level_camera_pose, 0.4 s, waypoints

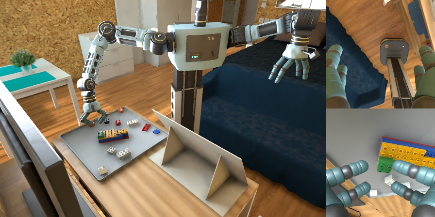R -369 641 890, 11 96 -24, 90 1 44, 30, tips 19 -23 109, 19 23 109, -19 23 109, -19 -23 109. L 513 340 798, 0 100 0, -97 0 -23, 112, tips 19 66 131, 19 -66 131, -19 -66 131, -19 66 131. Base. Camera 733, -1 52 85, 100 2 0
R408660473511596476590501544030t500500500i500500500m500500500r500500500 L628585450500600500403500477112t500500500i500500500m500500500r500500500 B500500500

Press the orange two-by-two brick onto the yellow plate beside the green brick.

R394664497521596482564500577030 L628585449500600500403500477112
